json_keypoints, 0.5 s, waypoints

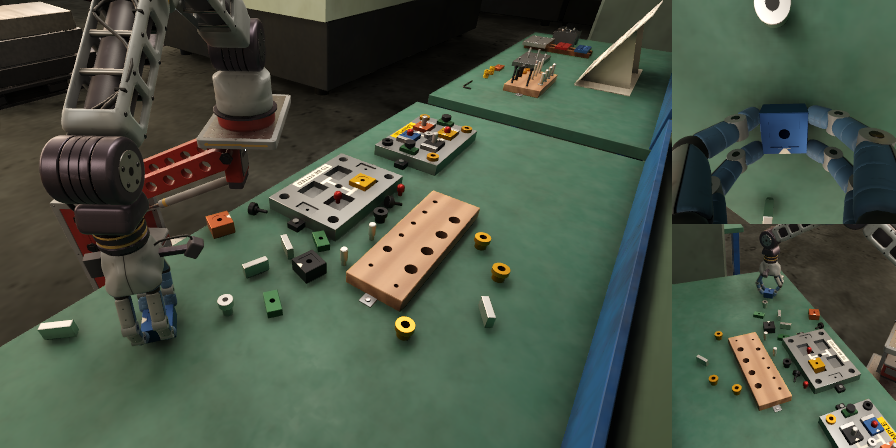R 284 -695 29, 0 1 -100, 31 -95 -1, 39, tips 18 -27 146, 18 28 146, -18 28 146, -18 -27 146. Base. Camera 553 -1070 503, -1 79 -61, 100 3 2
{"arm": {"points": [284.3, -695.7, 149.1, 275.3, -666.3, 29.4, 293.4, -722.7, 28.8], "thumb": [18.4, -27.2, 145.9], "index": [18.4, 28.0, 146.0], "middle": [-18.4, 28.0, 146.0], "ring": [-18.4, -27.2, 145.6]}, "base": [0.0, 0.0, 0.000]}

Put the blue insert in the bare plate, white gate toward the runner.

{"arm": {"points": [284.7, -695.0, 151.8, 277.9, -674.6, 31.9, 291.0, -714.6, 31.7], "thumb": [18.5, -0.3, 135.0], "index": [18.4, -8.5, 129.8], "middle": [-18.4, -8.6, 129.8], "ring": [-18.4, 8.0, 130.4]}, "base": [0.3, 0.5, 0.000]}
